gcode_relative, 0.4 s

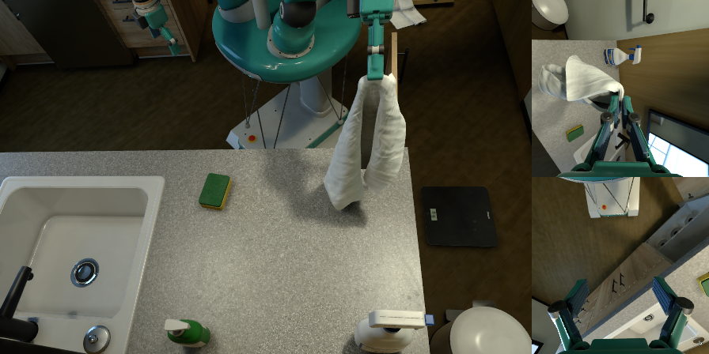R 435 59 1078, 0 0 -100, 0 100 0, 96. L 307 688 1306, 54 54 -64, 53 38 76, 4. Camera 701 983 1821, -22 -46 -86, -75 64 -15

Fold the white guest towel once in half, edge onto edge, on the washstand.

T2 G91 G1 X0.0 Y0.0 Z0.0 A0.0 B0.0 C0.0 S4.4
